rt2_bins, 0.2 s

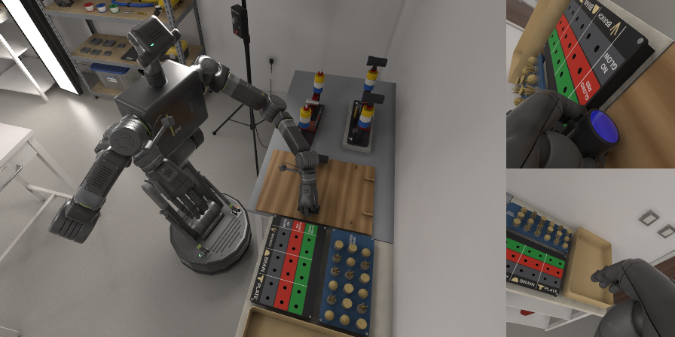R 382 -308 449, 0 0 -100, 100 0 0, 96, tips 15 -12 123, 21 106 124, 4 106 125, -13 107 122, -28 104 102. L 601 66 27, 27 8 -96, -30 95 0, 12, tips 15 -32 123, 24 -60 125, 7 -59 125, -10 -43 56, -22 -41 51. Base. Camera 791 -557 1126, -36 49 -79, 84 54 -5

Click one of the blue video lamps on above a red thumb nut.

0 128 128 128 128 128 128 0 128 128 128 128 128 128 128 128 128 128 128 128 128 128 128 128 128 130 128 128 128 255 128 128 128 128 128 128 128 128 128 128 128 128 128 128 128 128 128 128
